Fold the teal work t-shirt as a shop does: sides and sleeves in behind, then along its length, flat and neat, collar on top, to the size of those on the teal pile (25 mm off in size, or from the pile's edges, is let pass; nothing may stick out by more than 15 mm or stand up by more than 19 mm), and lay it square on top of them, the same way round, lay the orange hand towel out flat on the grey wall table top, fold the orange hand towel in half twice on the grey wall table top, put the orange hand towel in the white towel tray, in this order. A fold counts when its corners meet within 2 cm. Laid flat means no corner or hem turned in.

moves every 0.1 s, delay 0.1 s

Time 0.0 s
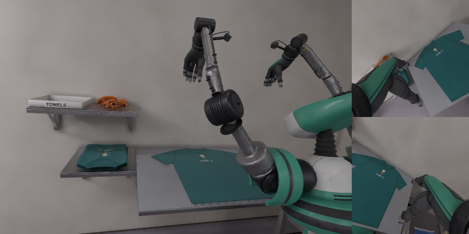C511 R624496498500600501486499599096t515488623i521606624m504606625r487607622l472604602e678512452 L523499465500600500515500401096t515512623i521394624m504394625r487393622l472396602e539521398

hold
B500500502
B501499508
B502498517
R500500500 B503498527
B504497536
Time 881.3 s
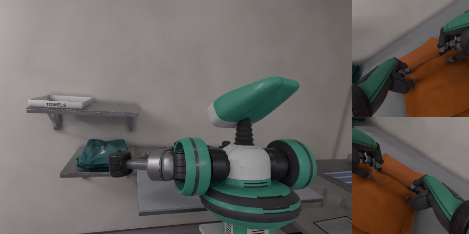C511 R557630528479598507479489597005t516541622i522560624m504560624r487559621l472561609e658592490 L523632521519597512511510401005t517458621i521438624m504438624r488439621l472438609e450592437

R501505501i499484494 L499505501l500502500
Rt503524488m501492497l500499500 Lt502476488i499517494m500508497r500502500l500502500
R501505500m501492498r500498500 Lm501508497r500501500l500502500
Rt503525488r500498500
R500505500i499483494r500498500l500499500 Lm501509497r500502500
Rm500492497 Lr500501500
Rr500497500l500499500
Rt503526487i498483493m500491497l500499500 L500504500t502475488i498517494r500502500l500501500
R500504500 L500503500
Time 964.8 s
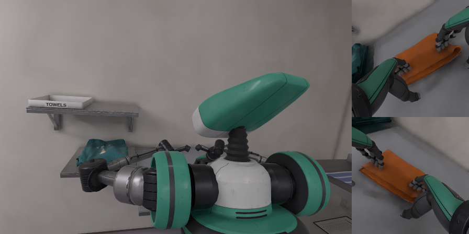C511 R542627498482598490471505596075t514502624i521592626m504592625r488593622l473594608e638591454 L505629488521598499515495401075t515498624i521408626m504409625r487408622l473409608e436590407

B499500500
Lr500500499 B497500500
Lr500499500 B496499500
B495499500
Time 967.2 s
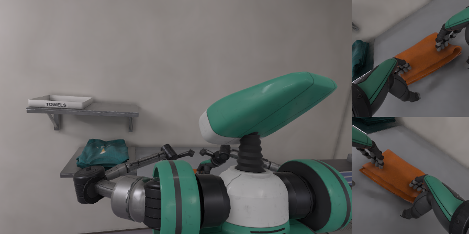C511 R545627483482598490471505596075t514502624i521591626m504592625r487592621l473594608e642591439 L509629473521598499515495401075t515498624i521408626m504408625r488408621l473408608e439590392

Rr501500500 B493499500
Rm500499500 B492500500
B491501500
B491500500
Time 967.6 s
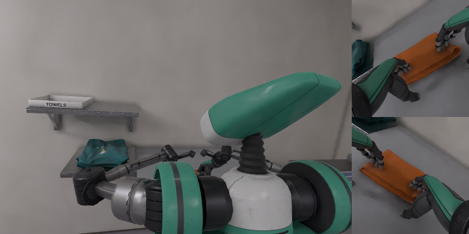C511 R546627481482598490471504596075t514502624i521591626m504592626r488592621l473594608e643591436 L510629471521598499515495401075t515498624i521408626m504408625r488408621l473408608e440590390

B490500500
Rr500499501 B489500500
Lr500500501 B488500500
Rr499499501 B489500500
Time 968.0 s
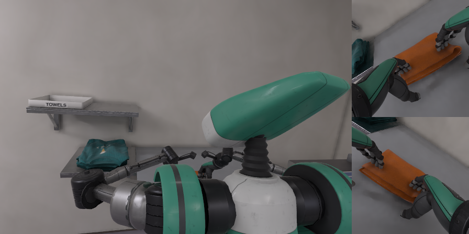C511 R547627477482598490471505596075t514502624i521591626m504592626r488593621l473594608e643591432 L510629467521598499515495401075t515498624i521408626m504408625r488408621l473408608e441590386

B490500500
Lr499501500 B490500500
Rm500499499 B491500500
Rr500500499 Lm500501500 B492500499
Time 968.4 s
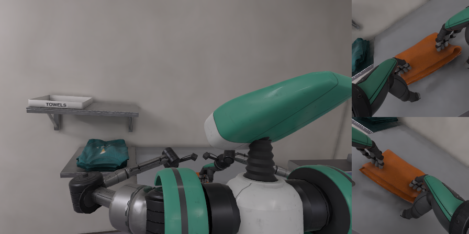C511 R547627473482598490471505596075t514502624i521591626m504592626r487592622l473594608e644591428 L511629463521598499515495401075t515498624i521408626m504408625r488408622l473408608e442590381

B493500500
B494500500
hold
Rm500500501 Lm500501500r500500499 B498500500
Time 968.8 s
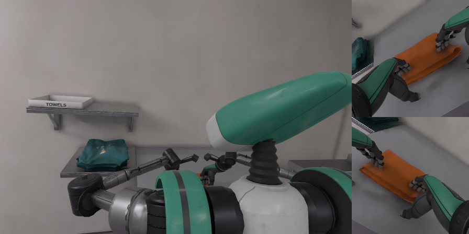C511 R548627470482598490471504596075t514502624i521591626m504592625r487592621l472594608e645591425 L512629460521598499515495401075t515498624i521408626m504408625r487408622l473408608e443590379

hold
B498500500
B497500500
Lr500501500 B495500500
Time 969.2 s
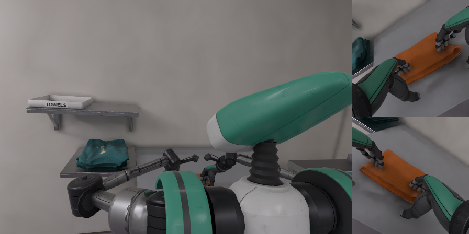C511 R548627469482598490471505596075t514502624i521591626m504592625r487593621l473594608e645591425 L512629459521598499515495401075t515498624i521408626m504408625r487408621l473408608e443590378

B494500500
Rm500499500 Lm500502500r500501501 B493500500
Rr500499501 B492500500
B491500500
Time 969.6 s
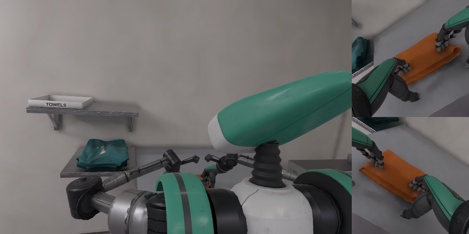C511 R549627467482598490471504596075t514502624i521592626m504592625r487593621l473594608e646591422 L512629457521598499515495401075t515498624i521408626m504408625r487408621l473408608e443590376

B490500500
B489499500
Lr501500500 B488499500
B489500500
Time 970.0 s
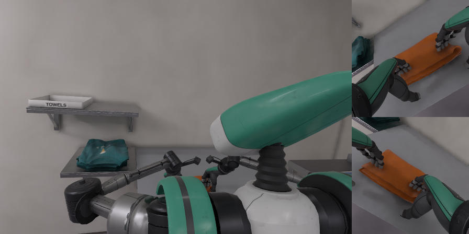C511 R550627463482598490471504596075t514502624i521592626m504592625r487592622l473594608e647591419 L513629453521598499515495401075t515498624i521408626m504409625r487408622l473408608e444590372

Lm500501500 B489501499
Rr501499500 B490500499
R500501500r501499499 B490500500
Rm500499500 Lr499500500 B491500500
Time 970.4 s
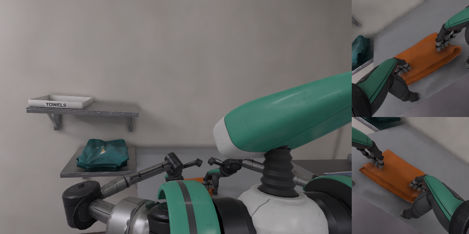C511 R551627459482598490471505596075t514502624i521592626m504592625r488592622l473594608e648591414 L514629449521598499515495401075t515498624i521408626m504409625r488408622l473408608e445590368

Lm499501500 B492500500
B494500500
Rr499500500 B495500500
hold
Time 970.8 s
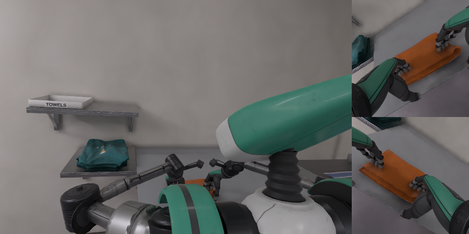C511 R552627455482598490471504596075t514502624i521591626m504592625r488592621l472594608e648591411 L515629446521598499515496401075t515498624i521408626m504409625r487408622l473408608e446590365

Lm500501500
B499500500
Rr500500501 B497500500
B496500500
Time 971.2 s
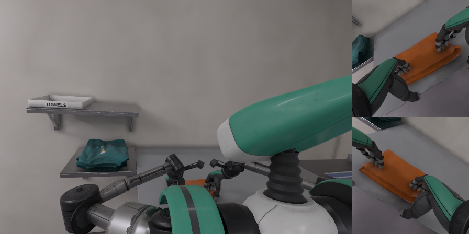C511 R552627455482598490471505596075t514502624i521591626m504592625r488592621l473594608e649591410 L515629445521598499515495401075t515498624i521408626m504409625r487408622l473408608e446590364

B495500500
B493500500
B491500500
Lm501501500 B490500500
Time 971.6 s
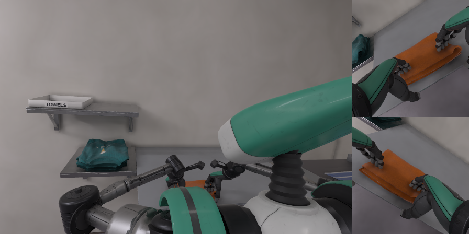C511 R552627453482598490471505596075t514502624i521591626m504592625r488593622l473594608e649591408 L516629443521598499515495401075t515498624i521408626m504408625r487408622l473408608e447590362

B490500500
B489500500
B489500500
Lm500501501r500500499 B489500500
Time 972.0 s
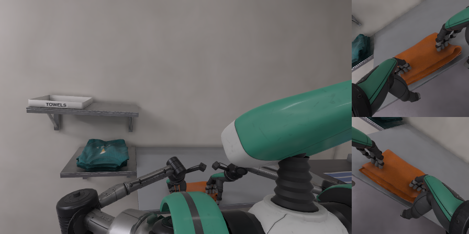C511 R553627449482598490471504596075t514502624i521591626m504592625r488593622l472594608e650591404 L517629439521598499515495401075t515498624i521408626m504408625r487408622l473408608e447590358

Rr499499500 B490500500
B491500500
B493500500
Rm500499501 Lr500500501 B494500500
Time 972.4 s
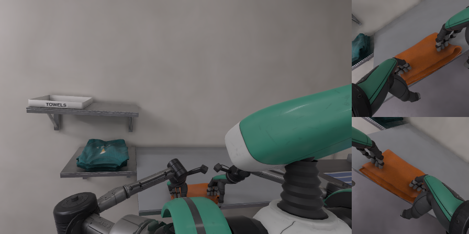C511 R554627445482598490471504596075t514502624i521591626m504592625r487592622l473594608e651591400 L518629435521598499515495401075t515498624i521408626m504408626r488408621l473408608e448590354

Rr500499500 B495500500
Lm499501500
Lm499501499
hold
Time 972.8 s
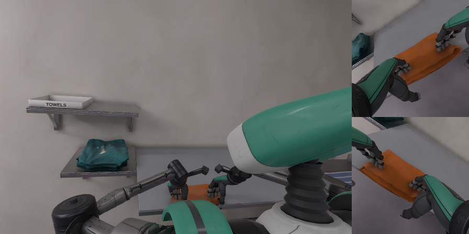C511 R555627443482598490471504596075t514502624i521591626m504592626r487592622l473594608e651591398 L518629433521598499515496401075t515498624i521408626m504408626r488407622l473408608e449590352

Rm500499500r501500500
hold
Rm500500499
hold
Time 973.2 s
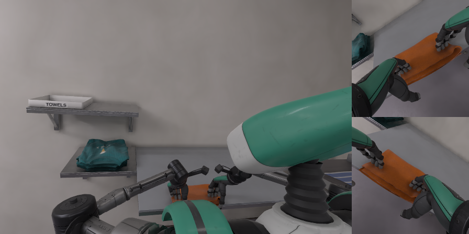C511 R555627443482598490471504596075t514502624i521591626m504591626r488592622l473594608e651591398 L518629433521598499515495401075t515498624i521408626m504409625r488408622l473408608e449590352

hold
R500500499500500500500 L500500499
R501500497m499500500r500501499 L501500497
R501500494 L501500494m500500501
R502500491 L502500491
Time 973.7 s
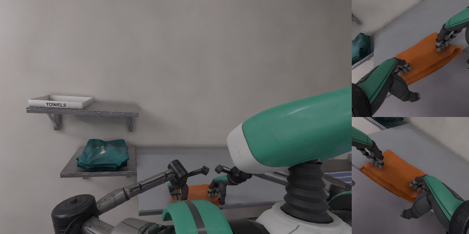C511 R555627442482598490471504596075t514502624i521591626m504592625r488592621l472594608e652591398 L518629432521598499515495401075t515498624i521408626m504408625r488408622l473408608e449590352

R502500490r499500500 L502500490
R502500490m500500501r499500501 L502501490
R502500492 L502501491
R502500493 L502501492r499501500
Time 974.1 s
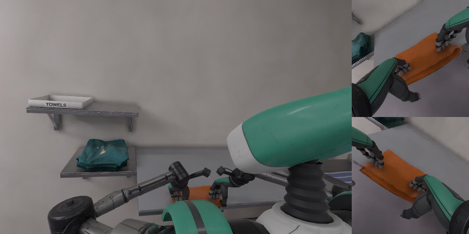C511 R556627438482598491471504596076t514502624i521591626m504592625r487593621l472594608e653591397 L519629429521598499515496401075t515498624i521408626m504408626r488407622l473408608e448590350

R501501494 L501500494
Rm500499500r500499500
R500501498 L500500498r500501500
Lm501501499
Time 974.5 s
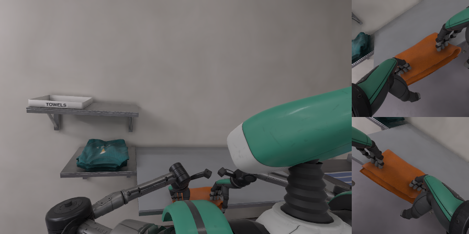C511 R556627436482598491471504596075t514502624i521591626m504592626r487593621l473594608e654592396 L520629426521598499515495401075t515498624i521408626m504408626r487408622l473408608e447590349

Rm500499500
Rr501499500
Lm500501500
hold
Rm500499500
R500500499
R500499499 L501500500
R500498499499500500500 L501499500m499501501
R500497500m500499500 L501497500
R500495500r499499501 L500495500
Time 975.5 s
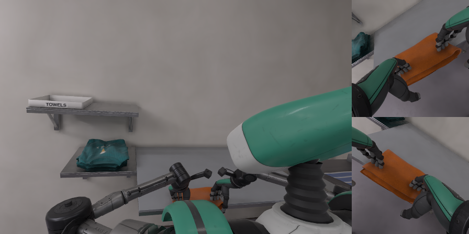C511 R556626436482598490471505596075t514502624i521591626m504592625r488592621l473594608e654591396 L520628426521598499515495401075t515498624i521408626m504409625r487408622l473408608e447590349

R500493500 L500494500
R500493500 L500494500
R500494500r500501499 L500494500m500499500r500499500
R500496500 L500495500
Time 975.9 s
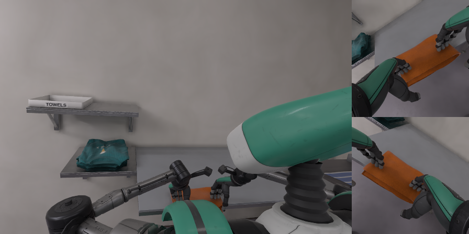C511 R556624436482598490471505596075t514502624i521591626m504591625r487592622l473594608e654591397 L520626426521598498515495401074t515498624i521408626m504409626r487408622l473408608e447589349

R500497500m500501500
R500498500502500500500 L500499499502500500500
R500499499503500501500 L501500499504500501500
R500501498505500501500i500501500l500501500 L501501498506500501500t500501500i500499500
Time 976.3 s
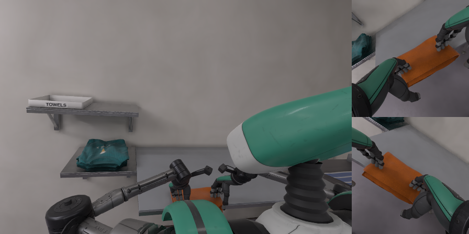C511 R556623436482598491471503596075t514502624i521591626m504592625r487593621l473594608e654590397 L520625426521598500515497401075t515498624i521408626m504408626r487408622l473408608e447589349

R501502498508500502500 L501501498507500502500
R501503498510500502500t501499500m500501500r500501500 L500502498509499502500m500499500r500499500l500498499
R500503497511500502500i500501500 L500502497511499502500
R500504497512501502500m500501500l500502499 L501503497512499503500t500501500i500499500m500498500r500499500l499497499
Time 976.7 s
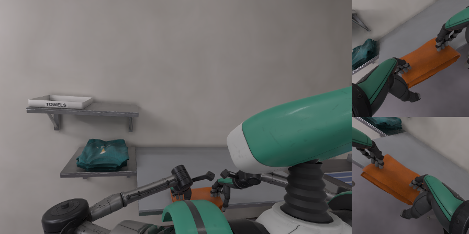C511 R556624436480598502471492595076t515501624i521592626m504592625r487593621l473593608e656591395 L520626426518598511516508402076t515499624i521407626m503408626r487407622l473408608e446590347

R500504497513501503500t500499500 L501504497513500503500l499497499
R501504497513500503500t500499500i500501500m500501500r500501500 L501504497514500503500t500501500r500499500l499497499
R500504497513500503500l499503499e507504493 L501504497513500503500t500501500l500498499e497505491
R500504497513500503500t500499500i500501500m500501500 L502503497513500502500t500501500i500499500m501499500r500499500e498505493
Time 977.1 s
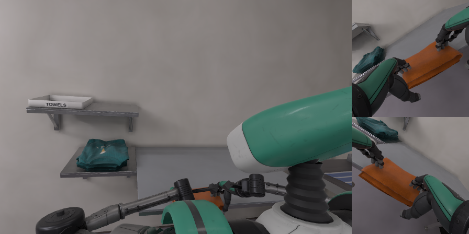C511 R556625435475595519473474593078t515500624i521593626m504593625r487594621l473592608e659594392 L520627426514595529515527405078t515500624i521407626m503406626r487406622l472405607e445593343

R500504497512500503500 L501504498512499502500
R500505498511500502500t500499500i500501500m500501500r500501500l500502499 L501505498511499502500t500501500r500499500
R500505499510500502500t500499500 L500504499510500502500
R500505499509500502500t500499500i500501500m500501500 L500505499509500502500i500499500m500499500r500499500l499497499
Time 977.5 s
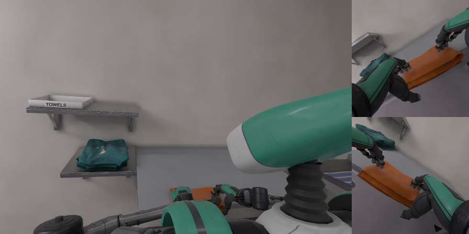C511 R556627435472589535474458587080t515499624i521594626m504594625r487595621l472595607e662597389 L520629426510589544514542411080t515501624i521406626m504406626r487405622l473407608e444596341

R500505499509500502500 L500506499509500502500
R500505499509500502500t500499500i500501500m500501500r500501500 L501506499509500501500t500501500r501499500
R500506499509500502500 L500506499509500502500
R500507499509500502500t500499500i500501500m500501500r500501500l499503499 L500506500509500502500i500499499m500499499r500499500l500499500
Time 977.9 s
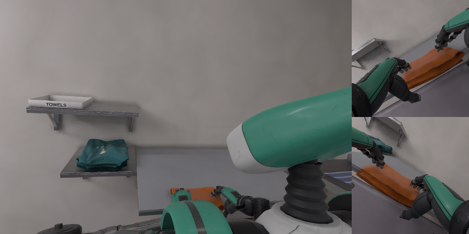C511 R556628435469584546476447581082t515498624i521595626m504595625r487595621l473594607e662600387 L520631426508583555513553416082t515502624i521405626m504405626r487405622l472404607e444599338

R500507500509500502500 L500506500509500502500
R500507500509499502500t500499500i500501500m500501500r500501500 L500507500509500501500t500501500i500499500m500499500r500499500
R500507500509499502500 L500507500509500501500l500498499
R500507501509500502500m500501500r500501500l500501500 L500507501509501502500i500499500m500499500r500499500
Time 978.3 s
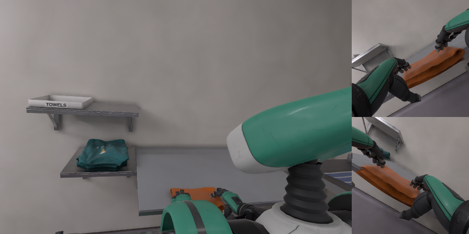C511 R556631436467576556477436573084t515497624i521596626m504596625r487596621l472597606e663603385 L520633426506576565511564424084t515503624i521404625m504404625r487404622l473405607e445603336

R499507501508500502500 L500507501508501502500r500499500
R499507501507500501500i500501500m500501500r500501500 L500507500507500501500r500499500e502504499
R500506500506500501500 L500506500506500501500
R500504500505500501500l500502499 L500504500505500501500
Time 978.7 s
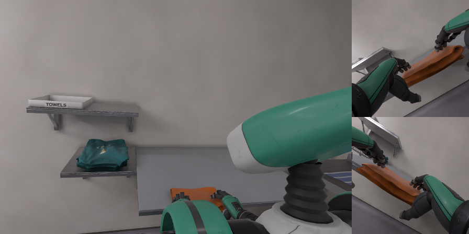C511 R555633436465569563478428566085t515497624i521597626m504597625r487597621l472596607e663607383 L520636427504569572509572431085t515503624i521403625m504403625r488403622l473404607e446605335

R500503500503500501500 L500503500503500501500
L500501500
hold
hold
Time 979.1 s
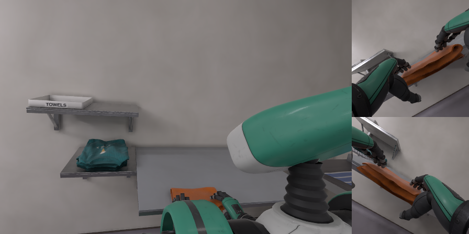C511 R555634437464566566479426563086t515497624i521598626m504597625r487597621l473596606e662608382 L520636427504566575508575434085t515503624i522403625m504403625r488403622l473404607e447606335

hold
hold
hold
L500499500
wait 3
R500500501502500500500 L500500501502500500500
R500501503504499501500 L500501502504500500500
R499502506506500501500e498501502 L499502505506500501500
R499503509508500501500i500499500l500501499 L498503508507500501500
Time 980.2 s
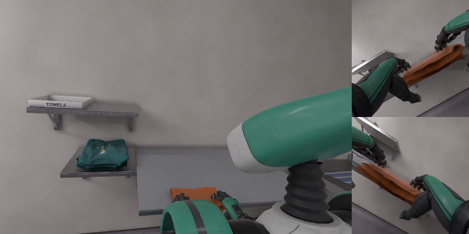C511 R555635437463564568479423561086t515497624i521598626m504597625r487598621l473596606e662608382 L520637428503563577508577437085t515503624i522403625m504403625r488403622l473404607e447607335

R498503511509500502500 L498503511508500501500
R498503512508500502500t500501500i500498500m500499500r500499500 L497503512508500501500t500499500i499501500m500501500r500501500l499499500
R497502512507500502500l499502499 L497502513508500501500
R497501513507500502500m500498500r500498500 L498501513507500501500i500502500m500502500
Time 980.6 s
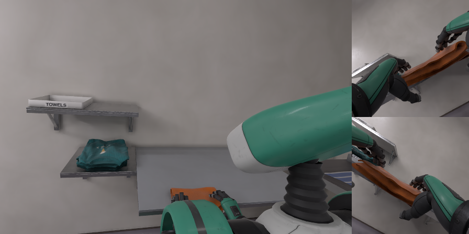C511 R554635442462555575481416552084t515497624i521596626m504597625r487597621l473594607e660610383 L519637433502555584506583445084t515503624i521403625m504403625r488403622l472403606e449609336

R498501511505500501500m500499500 L498501510505500501500r500501500
R499500507503500501500t500502500i500498500m500498500r500498500l499502499 L498500507503500501500t500499500i500502500r500502500l500501500
Rt500505501i500499500m500499500 L499499503t500498500m500501500r500502500l500501501
R500498500t500503500i500499500m500498500r500497500l499499501 L500498500t500496500i500505500m500503500r500502500
